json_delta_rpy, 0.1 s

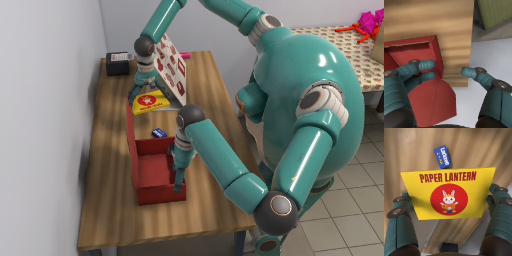R 486 -235 131, 2 -1 -100, 95 31 1, 126, tips 0 -79 143, 12 82 142, -12 82 142. L 422 218 158, 16 -8 -98, 19 98 -5, 45, tips 0 32 129, 12 -30 131, -12 -31 130. Base. Camera 481 933 915, -11 -78 -62, -99 14 0

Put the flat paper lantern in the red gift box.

{"right": {"position": {"x": -11.7, "y": 13.3, "z": 2.4}, "rotation": {"roll": 0.0, "pitch": 0.2, "yaw": 5.1}}}
